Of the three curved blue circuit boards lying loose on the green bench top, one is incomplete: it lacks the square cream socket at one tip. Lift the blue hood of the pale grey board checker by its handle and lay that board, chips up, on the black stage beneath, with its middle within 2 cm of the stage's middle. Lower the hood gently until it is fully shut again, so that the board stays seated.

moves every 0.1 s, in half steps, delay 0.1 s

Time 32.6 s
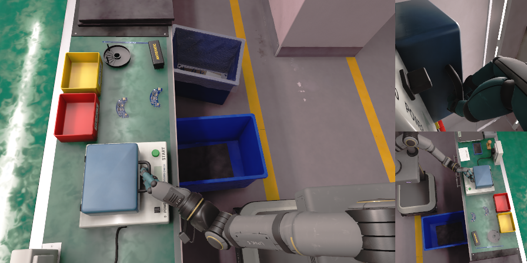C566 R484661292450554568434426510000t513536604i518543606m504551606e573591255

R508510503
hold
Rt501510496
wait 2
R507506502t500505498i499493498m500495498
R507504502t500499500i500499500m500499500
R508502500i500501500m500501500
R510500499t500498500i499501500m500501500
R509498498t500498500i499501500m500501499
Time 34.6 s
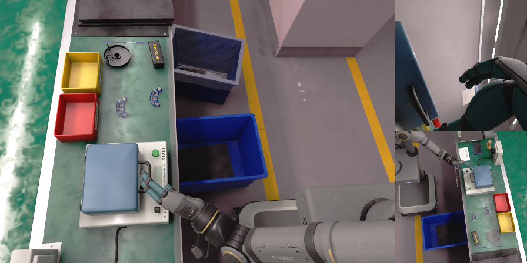C566 R491646284450555567433426510080t513494604i518585605m504588605e584577252

R503458503t500497499i500503499
R503476503
hold
R501496501
hold
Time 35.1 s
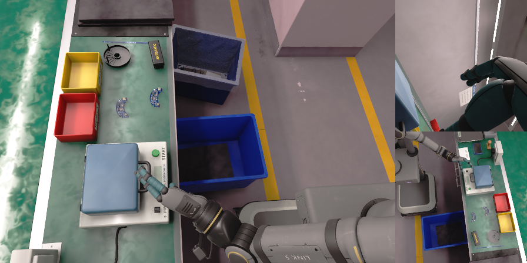C566 R491639284450555567433426510081t513489603i518589604m504589605e586574253

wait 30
R501508501t500510501i500496501m500495500
R501522501t500515501i500490501m500490500
R503538500t500516501i500488501m500488500
R504548502t500508500m500488500
R506552500t500506500i500492499m500493500
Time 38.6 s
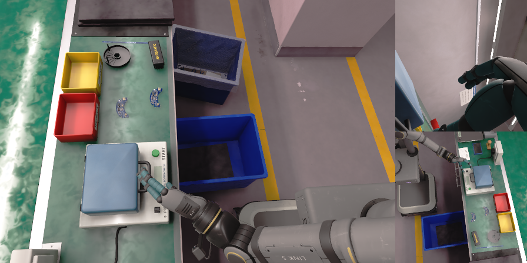C566 R491644284450555568433426510062t513504604i518578606m504579605e583577253

R504552499i500497499m500495500
R503544500499500501500i500496500m500496500
R503534500t500504500i500499500m500499500
Rt500508500i500496500m500498500
Rt499500500i500499500
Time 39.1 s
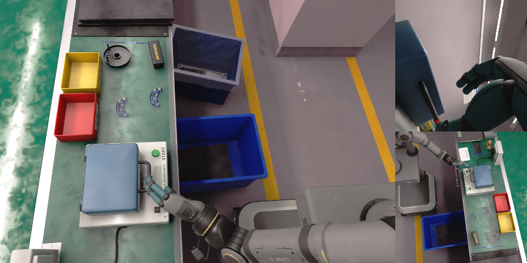C566 R491654283450555567434426511051t513509604i518572605m504572605e579583252

R501500501t500498500i500499500
hold
hold
R498504507t500503500i500497500m500497500e496506493
R495508512t500505500i500495500m500495500
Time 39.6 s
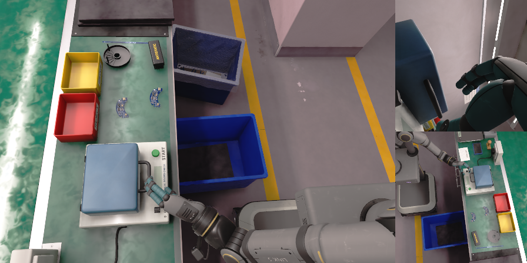C566 R491655283450555567434426511050t513509604i518570605m504571605e579583252

R489516521t500505500i500495500
R484520528t500505500i500495500m500495500
R483524532t500504500i500495500m500495500
R481522530t500504500i500495500m500495500
R485518525t500504500i500495500m500495500
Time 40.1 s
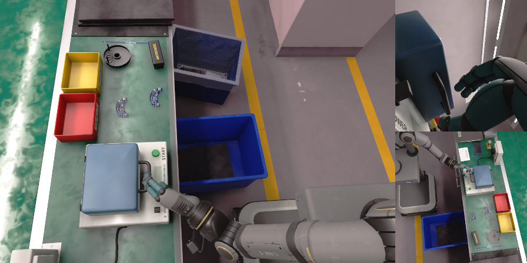C566 R488659288450555567433426511036t513515604i518563605m504564605e575588253

R488516522t500504500i500495500m500495500
R489508515t500504500i500495500m500495500
R492506512t500504500i500495500m500495500
Rt500504500i500495500m500495500
R501498504t500504500i500495500m499500500
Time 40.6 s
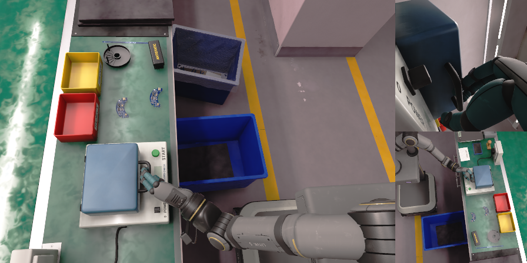C566 R485662292450555567434426511023t513520604i517556605m504557605e573591254

Rt500504500i500495500
R500496503t500504500i500495500
R497488503t499504500i500495500
R494474503499498499500t499504500i500494500
R487454501499494496500t500504500i500494500
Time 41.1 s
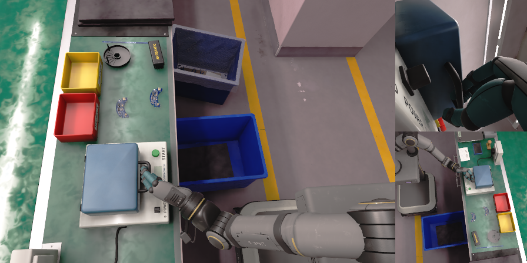C566 R485661292450555567433426511015t513526604i517549606m503557605e574590255

R479436500497492494500t500505500i500494500
R460416498496490493500t500503499i500498499m501499500
R444404497495488491500t501508497i500497498m501497499
R424404496493486490500t501512496i500495497m500496499
R411410497495486488500t502514495i500495497m500496498
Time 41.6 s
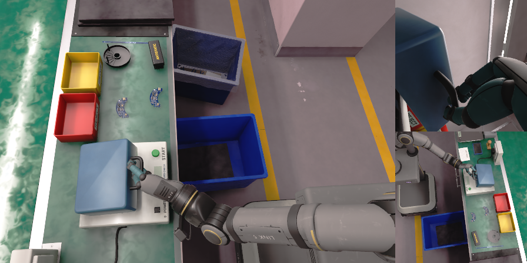C566 R476645292449559562429430508008t513528604i517542604m504556605e579581257

R400424496495486488500i499495498m500497499e483522505
R395438495495488488500t501509497i499496498m500498499
R401456492493488490500t500501500i500500501m500501501
R413472493495488491500t500494502i501502502m500501502
R434484495i501500502m500498502
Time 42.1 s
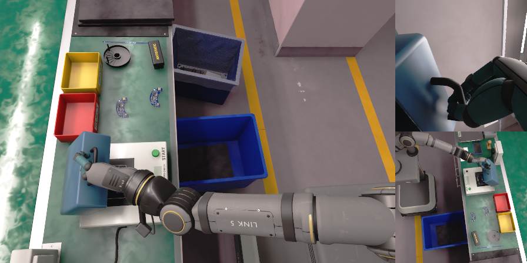C566 R454631290450567555422438504002t512533603i517542604m504553604e573591259

R453490496499494499500m500496500
R476494500499496499500m500495500
Rm500494500
hold
Rm500495500
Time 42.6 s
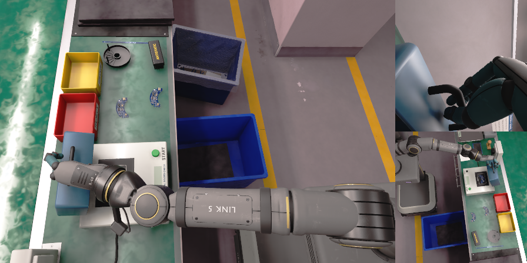C566 R446630289449569552420440502004t512527605i518540605m504547606e569599262

Rt500503499i500498499m500499499
Rt501508498i499495498m500499499
R510500502501500501500t501513496i499492497m500498498
R521498502501502501500t502514495i499494497m500497498
R538500503501504504500t501506499i500498499m500499500
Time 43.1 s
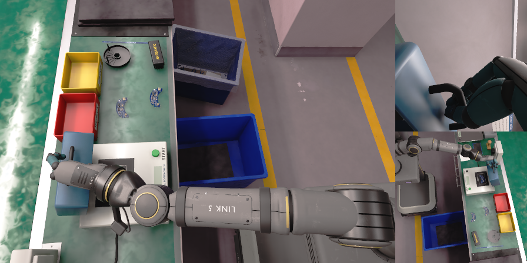C566 R447630289449568552420439501000t512531604i518537604m504544604e570597261

R556504506503506506500
R575512505502508509500t502506498i499494497
R587520507502510509500t501505499i499495498
R595532506502510509500i499496498e536448481
R595544506504510510500t501506498i498495498m500498499
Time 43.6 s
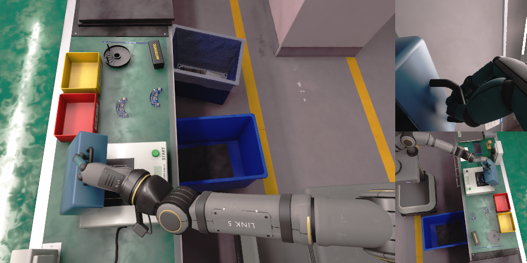C566 R460633290448564556424435504000t512532604i519538604m504544605e577584257

R590554505505512509500t501508497i498494497
R580562505505512509500
R568562503504512507500t501509497m500496498
R555560504504510507500t501511497i499493497m500495498
R544548504503508506500t501512496i499492497m500493497
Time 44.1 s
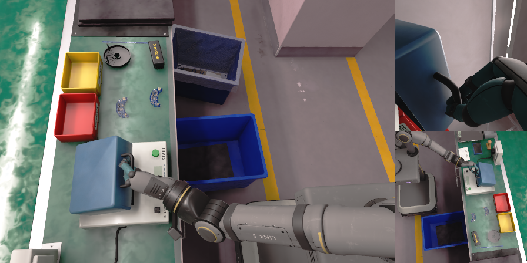C566 R477646291449559563429430508000t513531604i517539604m503546606e578583254

R532540503501506504500t501513496i499490496
R524526503m501492496
R520520504501504501500t500513495
R515512502501504501500t499513495i498491496
R513508502
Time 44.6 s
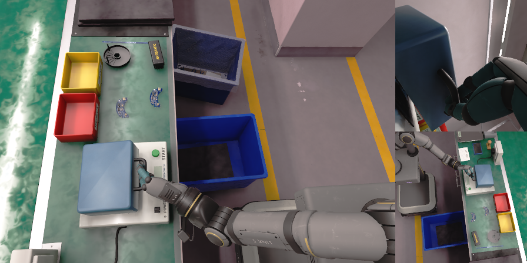C566 R482654292449556565432428509000t514531605i520539604m503546606e576586253

R511504501
R508500500
hold
hold
R508498500
R508500500
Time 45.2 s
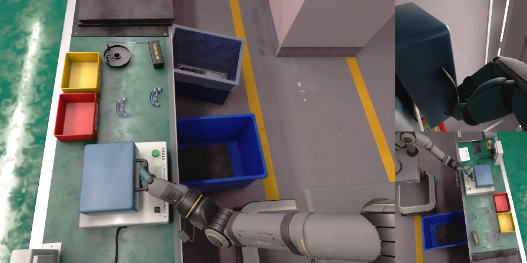C566 R483656292449556566432427509000t514531605i521538604m503546606e576587253

R510504502500502500500
R510504502
R510506502
R510506502500502500500t497513495
R510508502
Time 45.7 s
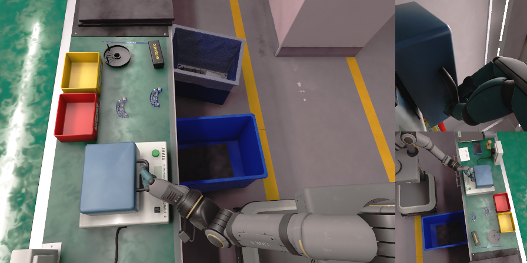C566 R483657292449555566433427509000t514531605i521538604m503546606e575588253

R510506502
R510506502500502500500
R510506502
R510506502
R510504502
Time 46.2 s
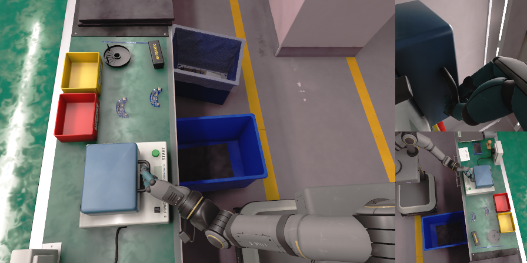C566 R484659292449555567433426510000t514531605i521538604m503546606e574589253

R510504502
R510504502500502500500t496513495i495491495m501491495
hold
R508502503e499504493
R508502503
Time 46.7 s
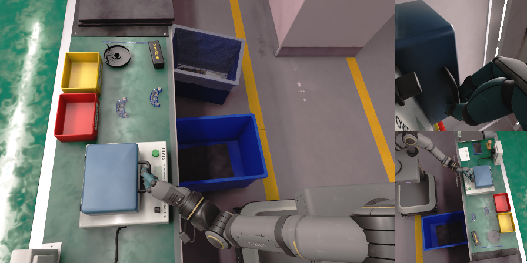C566 R484660292449554567433426510000t513531604i518539604m505547606e574590253

Ri499491496m499491495
R508502503
R508504503
hold
R508506503
R508506503499502499500t498511496i495491496m500489495
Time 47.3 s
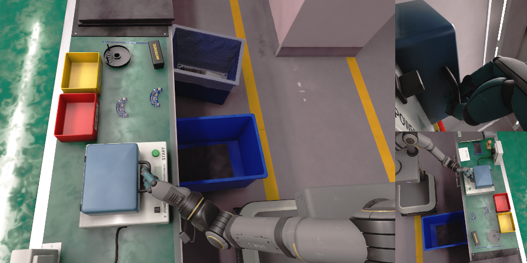C566 R484660292449554567434426510000t513532604i521539604m504548606e574590252

R510508502
R508510503
R510510505
R510512505
Rt502512496m502492497
hold
R511512506
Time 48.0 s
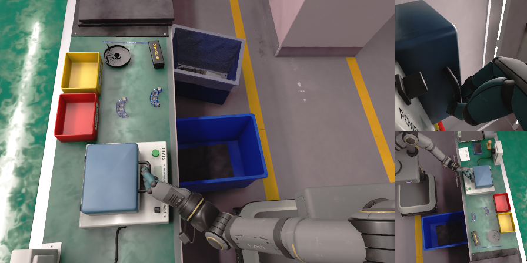C566 R484660292449554567434425510000t513533604i518542605m504549607e573591252

R510512505
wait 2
Rt501505498i499493497m500495498
Rt500499500i500501500m500499500
R510510505m500501500
R510508502t500498500i500501500m500501500
R510506502t500498500m500501499
R510502499t500497500i499501500m500501499
R515496492t500491500i500510498m500505498
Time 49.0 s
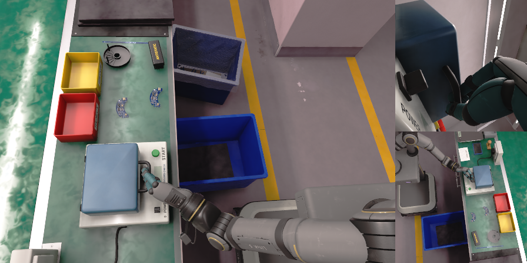C566 R485661291449554567434426510007t513531604i518548607m503554608e574590252

R518486484t500486500i500515496m500510497
R524472473t500482500i499522494m500515496
R524458467t500480501i499525495m500516499
R523444471t500480500i499519500m500516500
R515432481t500480500i500511502m500516501
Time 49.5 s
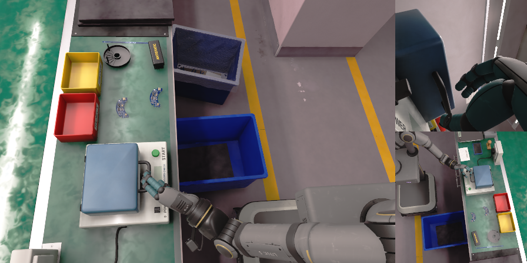C566 R489655286450555567433426510048t513511605i517573602m503570604e579583250

R509428492t500482498i500511502m500517500
R504432496i500509501m500513500
R501444499t500493499
R501458501i500503500
R501476501
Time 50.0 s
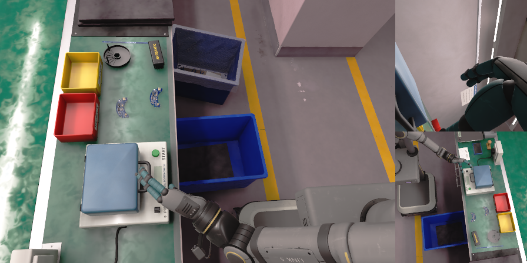C566 R491641284450555567433426511081t513490603i517589604m503589605e586575251

hold
hold
hold
hold
hold
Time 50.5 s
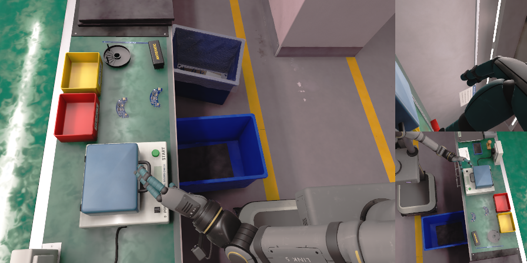C566 R491639284450555567433426511081t513489603i517588605m503590605e587574251

hold
hold
hold
hold
hold
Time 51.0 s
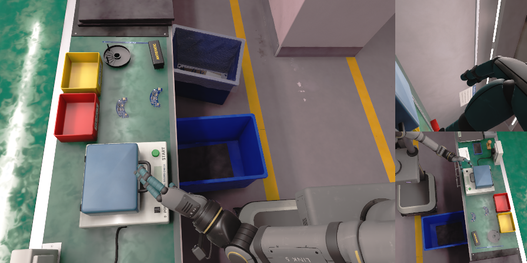C566 R491639284450555567433426511081t513489603i517588605m503590605e587574251

done
